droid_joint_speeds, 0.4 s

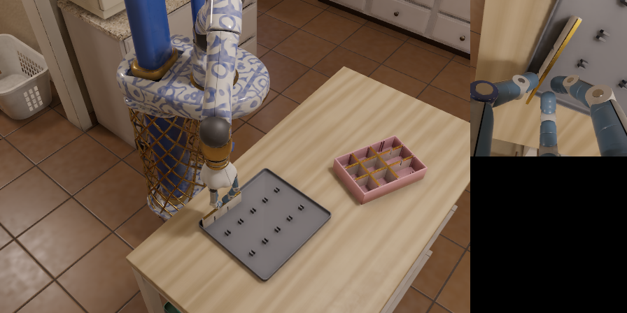R joints 49 37 -18 99 15 46 -50, 280 -429 86, 0 -1 -100, 91 -41 1, 14, tips 0 -21 147, 10 5 147, -11 6 146. Torso joints 573. Base. Camera 641 -1093 1085, -29 61 -74, 91 40 -2

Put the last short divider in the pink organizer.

[0.01, 0.01, 0.01, 0.00, 0.00, -0.01, -0.02, 0.90, 0.000, 0.000, 0.000, 0.000, 0.000, 0.000, 0.000, 0.000, 0.000, 0.000, 0.000, 0.000, 0.000]
